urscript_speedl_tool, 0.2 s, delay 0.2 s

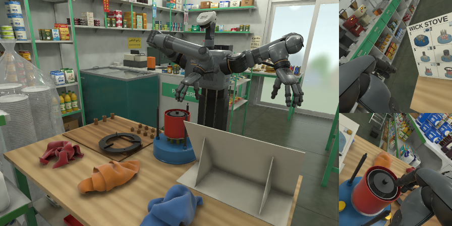R 107 302 1097, -6 100 -3, -84 -7 -54, 96, tips 17 -12 122, 29 105 124, 6 103 126, -17 100 122. L 489 247 901, 0 100 0, -18 0 98, 96, tips 17 13 122, 29 -106 123, 6 -107 125, -18 -107 121. Camera 579, 1 33 94, 100 -2 0

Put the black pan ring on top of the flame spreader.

speedl(in_tool([-0.025, 0.032, 0.018, 0.04, -0.02, 0.00]), a=5) # right
rq_move(24) # right
set_thumb([-0.001, 0.051, 0.009]) # right
set_index([-0.006, -0.048, 0.002]) # right
set_middle([0.000, -0.052, 0.001]) # right
set_ring([0.007, -0.062, -0.001]) # right
speedl(in_tool([0.000, 0.000, 0.000, 0.00, 0.00, 0.00]), a=5) # left
rq_move(0) # left
set_thumb([0.000, 0.000, 0.000]) # left
set_index([0.000, 0.000, 0.000]) # left
set_middle([0.000, 0.000, 0.000]) # left
set_ring([0.000, 0.000, 0.000]) # left
